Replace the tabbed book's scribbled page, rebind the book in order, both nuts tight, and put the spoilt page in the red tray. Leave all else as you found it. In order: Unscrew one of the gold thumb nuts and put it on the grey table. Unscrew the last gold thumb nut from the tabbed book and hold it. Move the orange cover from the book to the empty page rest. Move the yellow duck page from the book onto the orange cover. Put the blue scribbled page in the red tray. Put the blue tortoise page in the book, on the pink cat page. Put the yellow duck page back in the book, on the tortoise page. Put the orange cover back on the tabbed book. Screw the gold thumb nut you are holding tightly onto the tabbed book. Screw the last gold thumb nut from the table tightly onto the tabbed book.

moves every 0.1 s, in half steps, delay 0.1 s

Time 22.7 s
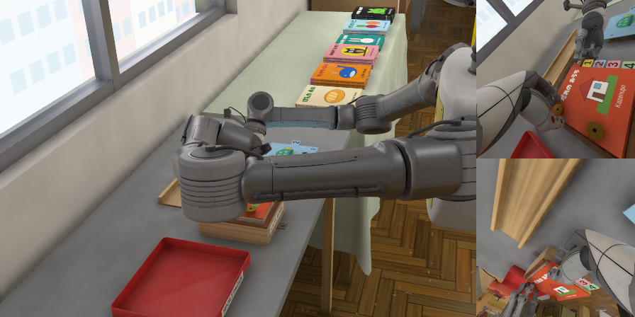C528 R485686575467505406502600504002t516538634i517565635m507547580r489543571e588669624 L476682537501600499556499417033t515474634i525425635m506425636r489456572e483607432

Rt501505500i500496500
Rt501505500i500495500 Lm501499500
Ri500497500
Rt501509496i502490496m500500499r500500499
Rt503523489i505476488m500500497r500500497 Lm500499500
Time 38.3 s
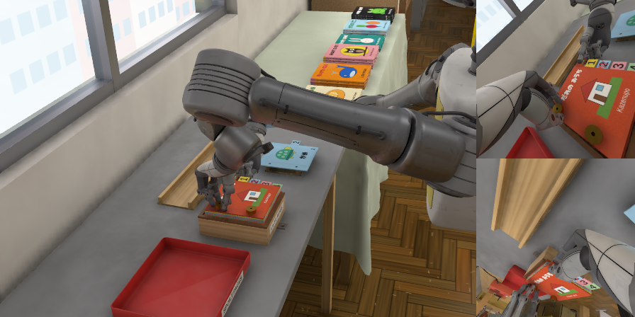C528 R485686575467504406502600504000t518546633i518558635m507549568r489547560e588669624 L476682537500600500573500432018t516468634i525433635m507434635r489457569e488577452

Rt503534481 L502498500500382500500t501489497m499505498r500500497
Rt503534481 L502498500500374502500t501488497i499506498m499506498r500500497
Rt503534481 L502498500498372502500t501486496i499507498r500499497e517530602
Rt503534481 L502498500498374500500t501485496m500506498r500499497
Rt503534481 L502498500498372500500t501484496i499508498m500507498r500499497
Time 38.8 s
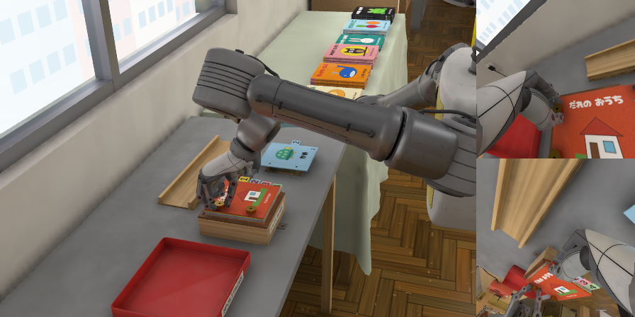C528 R485686575467504406502600504000t518546633i518558635m507549568r489547560e588669624 L476682537501600501595499531016t516467634i525434635m506435635r489456564e491583473

Rt503534481 L502498498498372500500t501484495r500499497
Rt503534481 L504498498498372500500t501484495m500507497
Rt503534481 L504498498500374500500t501485495r500499498
Rt503534481 L502498498500374500500t500485495i499509497r500499499
Rt503534481 L502498498500374500500t500485496r500498499e508558530
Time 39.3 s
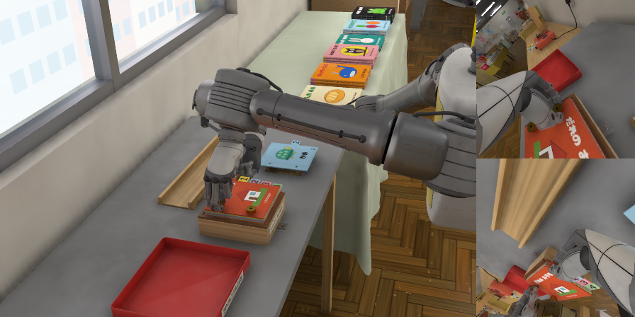C528 R485686575467504406502600504000t518546633i518558635m507549568r489547560e588669624 L476682537500600500524500597016t516466634i526434635m506435635r489455561e493595485

Rt503534481 L502498498500374500500t500485496m500508497
Rt503534481 L502498498500374500500t500485495
Rt503534481 L502498498502374500500t500485495
Rt503534481 L502498496502374500500t500486496
Rt503534481 L502498496502374500500t500486496e470530424
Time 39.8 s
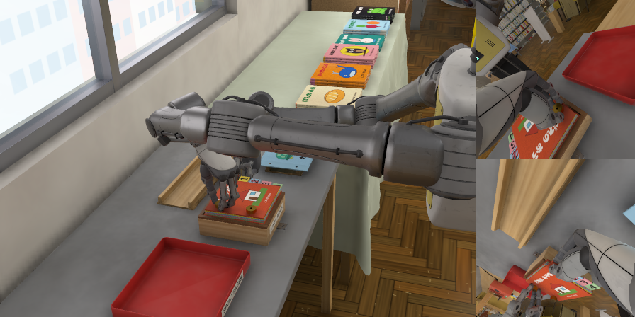C528 R485686575467504406502600504000t518546633i518558635m507549568r489547560e588669624 L476682537499600500423500564016t516466634i526434635m507435635r489453560e492609484

Rt503534481 L502498496502374500500t500485495
Rt503534481 L502498498502374500500t500485496
Rt503534481 L502498496502376500500t500485496m500507497
Rt503534481 L500498496502374500500t500485495
Rt503534481 L502498498504374500500t500485495
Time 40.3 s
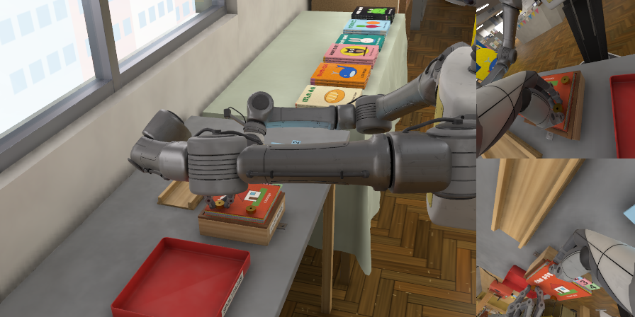C528 R485686575467504406502600504000t518546633i518558635m507549568r489547560e588668624 L476682537499600498409499459016t516467634i526434635m507435635r489453560e484613458

Rt503534481 L502498498504376500500t500489497i498506498m499505498
Rt503534481 L502498496504390500500t500496499i499502499m500502499
Rt503534481 L504496498504412502500t500500501i500499500m500499500
Rt503534481 L504496498504448502500t500501500
Rt503534481 Li500499500m500499500
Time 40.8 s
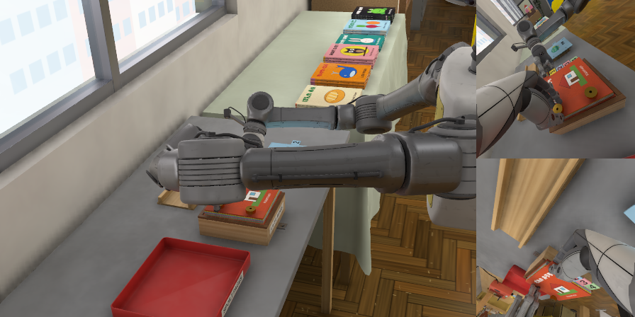C528 R485686575467504406502600504000t518546633i518558635m507549568r489547560e588668624 L476682537500600500479500402019t515469635i526434635m507434635r489453560e483603435

Rt503534481 Lt500500499i500499500m500499500
Rt503534481 Lt500502499i500497500m500497500
Rt503534481 Lt499506499i500493500m500492500r500502503
Rt503534481 L502498498500520500500r500503507
Rt503534481 L502498498498552500500t500503500i500495500r500503507
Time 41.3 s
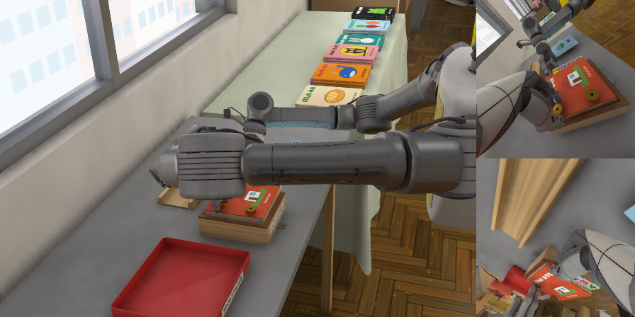C528 R485686575467504406502600504000t518546633i518558635m507549568r489547560e588668624 L476681537500600500478500402031t515474633i526427635m507427635r489455563e483601434

Rt503534481 L502500498498586500500t500500501r500501507
Rt503534481 L500498500500610500500t500499501m500499500
Rt503534481 L502496500500624500500r500500503
Rt503534481 L504496500500628500500t500499500
Rt503534481 L504496500498628500500
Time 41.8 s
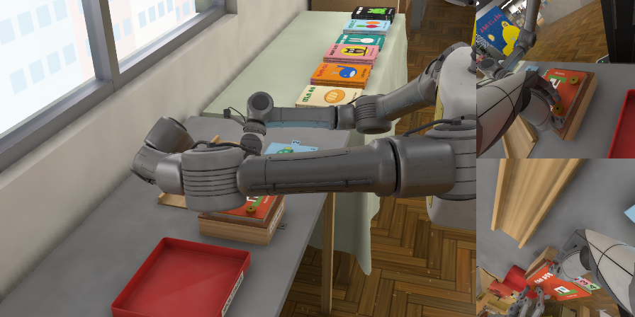C528 R484686575467505406502600504000t518546633i518558635m507549568r489547560e588668624 L476682537500600501413500450033t514474634i526425635m507425635r489456570e483613447

Rt503534481 L504496498498626500500r500500501
Rt503534481 L502496498498626502500
Rt503534481 L502496498496626502500
Rt503534481 L502496498496626504500
Rt503534481 L502496498498628504500
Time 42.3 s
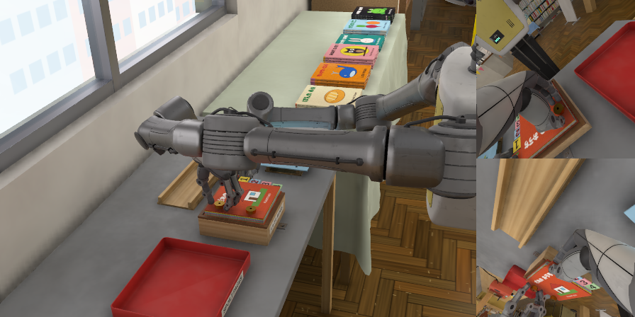C528 R485686575467504406502600504000t518546633i518558635m507549568r489547560e588668624 L477681537501600501423500564033t515474634i526425635m507425635r489456571e491610482

Rt503534481 L502496496498628502500
Rt503534481 L502496496498628502500
Rt503534481 L500496498498626504500
Rt503534481 L500496498498626504500
Rt503534481 L500496498498626502500e504430484
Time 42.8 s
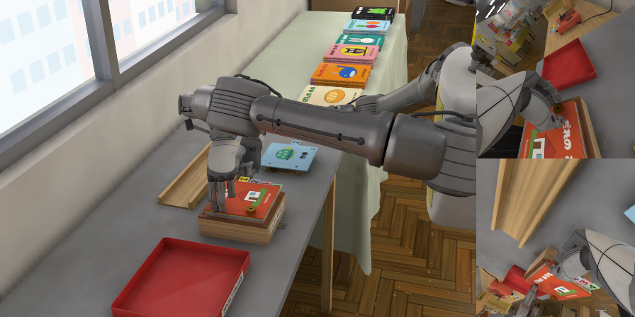C528 R485686575467504406502600504000t518546633i518558635m507549568r489547560e588668624 L477681537500600501513499599033t515474634i526425635m507425635r489456571e493599486

Rt503534481 L500496496500626502500
Rt503534481 L502496496500626500500
Rt503534481 L502496496500626500500
Rt503534481 L502498498500624500500
Rt503534481 L502496498500624500500
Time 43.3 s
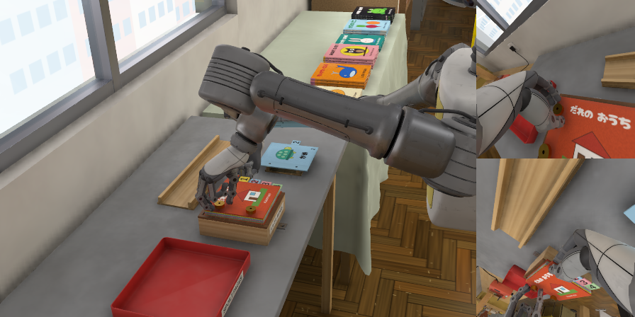C528 R485686575467504406502600504000t518546633i518558635m507549568r489547560e588669624 L476681537500600500595500530033t515474634i526425635m507425635r489456571e492582476

Rt503534481 L502498496502624500500e483474406
Rt503534481 L500500496502626498500i499499500
Rt503534481 L500500496502616498500t501496500i499503500m500503500
Rt503534481 L500502496502598498500t501495500i500506500m500505500e496494440
Rt503534481 L500500498504566500500t501495500i500509500
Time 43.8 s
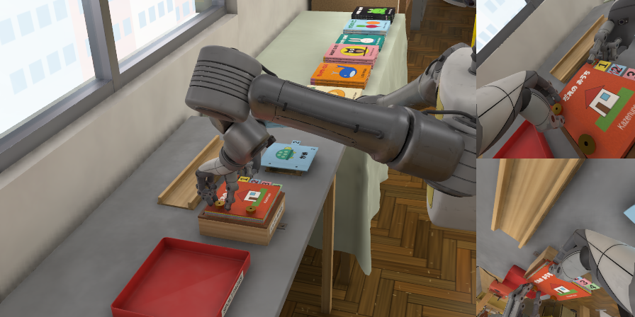C528 R485686575467504406502600504000t518546633i518558635m507549568r489547560e588669624 L477682537500600498572499431029t515472634i525426635m507426635r489456571e489576454

Rt503534481 L498498500504530500500t501496500i500504500m500505500
Rt503534481 Lt501496500i500504500m500505500
Rt503534481 Lt500499500i500499500m499500500
Rt503534481 Lt500493498i499503499m500502499r500500498
Rt503534481 L502500498500478500500t501487495i499506498m500504497r500500497
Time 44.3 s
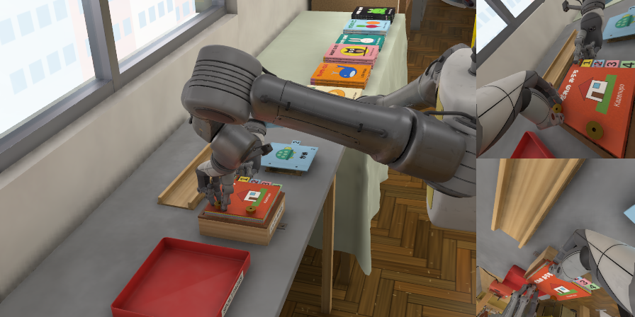C528 R485686575467504406502600504000t518546633i518558635m507549568r489547560e588669624 L477682537500600500556500417020t515468635i526432635m507431635r489456571e489575450

Rt503534481 L500498498500446500500t501484495i499508498m500506497r500500497
Rt503534481 L502498498500414500500t501487496i499507498r500500497e498518546
Rt503534481 L502498500500390500500t501486496r500500497
Rt503534481 L502498500500376502500t501486496r500500497e511520598
Rt503534481i508464477 L502498500500372502500t501485496i499508498m500506498r500499497
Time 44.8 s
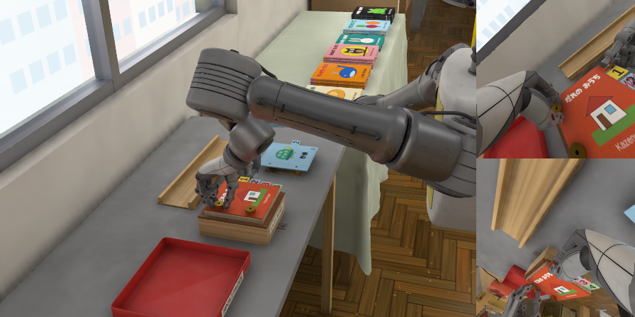C528 R485686575467504406502600504000t518546633i518558635m507549568r489547560e588669624 L476682537501600500595499467017t516466633i525433635m507432634r489456566e489577458

Rt503534481 L502496498498372502500t501485496r500499497
Rt503534481 L502498498498372500500t501485496r500499497
Rt503534481 L502498496498372500500t501485495r500499497
Rt503534481 L502498496498372500500t501485495
Rt503534481 L502498498498374500500t501485495r500499498
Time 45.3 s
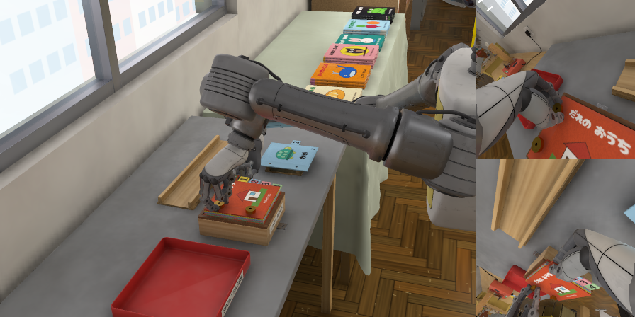C528 R485686575467504406502600504000t518546633i518558635m507549568r489547560e588669624 L476682537500600500570500571017t516466634i526434635m507433634r489455562e492587479

Rt503534481 L502498498500374500500t501485495m499506498
Rt503534481 L504498496500376500500t501485496r500499499e506564530
Rt503534481 L504498496500376500500t501486496e504554516
Rt503534481 L502498498500376500500t501485496
Rt503534481 L502498498502376500500t501486495i498509497
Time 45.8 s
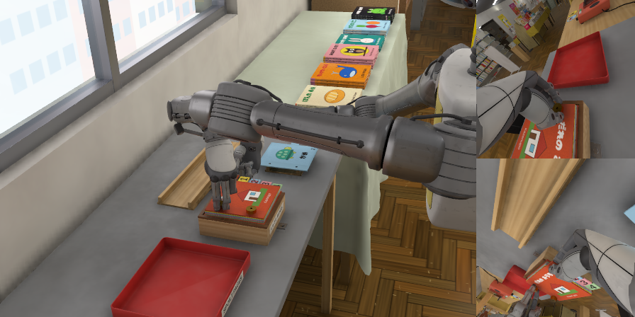C528 R485686575467504406502600504000t518546633i518558635m507549568r489547560e588669624 L476682537500600500466500594017t516466634i526433635m506433634r489453560e494602487

Rt503534481 L502498496502374500500t501486496e478546456
Rt503534481 L502498496502374500500t501486496
Rt503534481 L502498496500376500500t501486496
Rt503534481 L504498496502376500500t501486496
Rt503534481 L502498496502374500500t501485495m500505498
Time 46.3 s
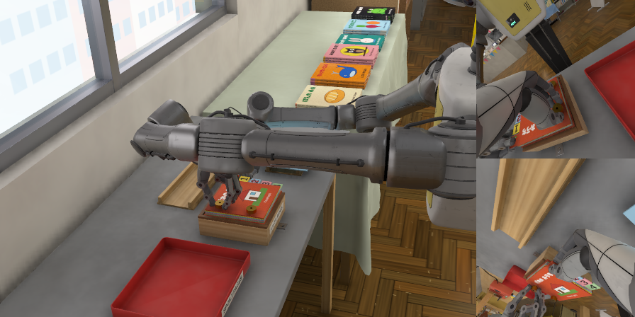C528 R485686575467504406502600504000t518546633i518558635m507549568r489547560e588668624 L476682537499600499400499500017t516466634i526434635m506433634r489453560e486612467

Rt503534481 L502498496502374500500t501485495
Rt503534481 L502498498502374500500t501485495
Rt503534481 L502498498504374502500t501486496
Rt503534481 L502496498504384502500t500493498i499504499m500502499
Rt503534481 L502496498504400502500t500499500i500499500m500499500
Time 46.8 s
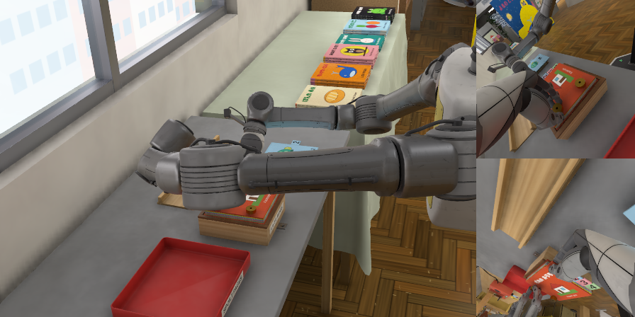C528 R485686575467504406502600504000t518546633i518558635m507549568r489547560e588669624 L476682537500600498446499416017t516466634i526434635m506433634r489453560e483609442

Rt503534481 L504496500504434502500t500501500
Rt503534481 L504496500502470502500i500499500m500499500
Rt503534481 Li500499500m500499500
Rt503534481 Lt500500499i500498500m500498500
Rt503534481 Lt499504499i500494500m500495500r500501501
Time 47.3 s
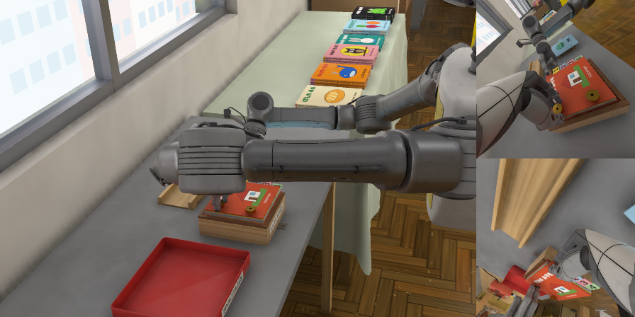C528 R485686575467504406502600504000t518546633i518558635m507549568r489547560e588669624 L476681537500600499483499401022t515469634i526432635m506431634r489453560e484599435

Rt503534481 Lt499505500i500494500m500495501r500502505
Rt503534481 Lt499505500i500495500m500496501r500503507
Rt503534481 Lt500502501m500498501r500503507
Rt503534481 Lr500501506
Rt503534481 Lm500499500
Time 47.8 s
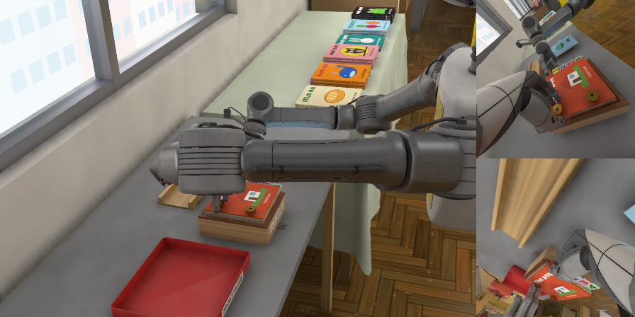C528 R485686575467504406502600504000t518546633i518558635m507549568r489547560e588669624 L476681537500600500483500401033t514474634i526425635m506426635r489457568e484599435

Rt503534481
Rt503534481 Lr500500501
Rt503534481 L504498498500508500500
Rt503534481 L502498498500536500500r500500501
Rt503534481 L502498498500568500500
Rt503534481 L500498498500598500500
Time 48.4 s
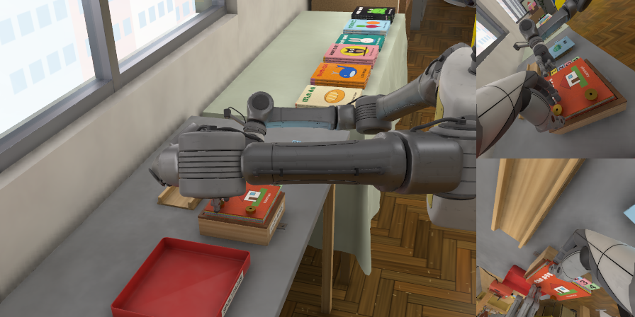C528 R485686575467504406502600504000t518546633i518558635m507549568r489547560e588669624 L477681537500600499473499404033t514474634i526425635m506425635r489457571e483602435

Rt503534481 L500496500500618498500
Rt503534481 L502496502500626498500
Rt503534481 L504498502500626500500
Rt503534481 L504496500500626502500
Rt503534481 L502496500498626502500
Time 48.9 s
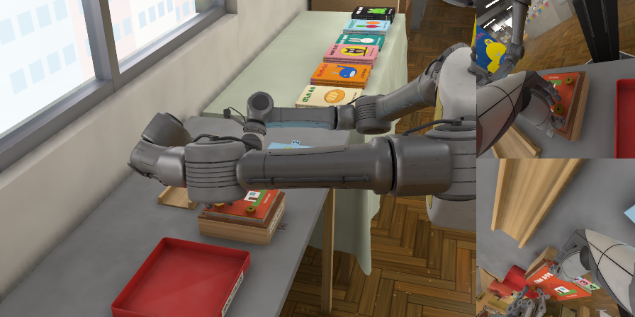C528 R484686575467504406502600504000t518546633i518558635m507549568r489547560e588669624 L476681537500600501405500470033t514474634i526425635m506425635r489457571e484613457

Rt503534481 L502496498496626502500
Rt503534481 L502496498496628502500
Rt503534481 L502496498498628504500
Rt503534481 L502496498498626504500
Rt503534481 L500496496498626504500
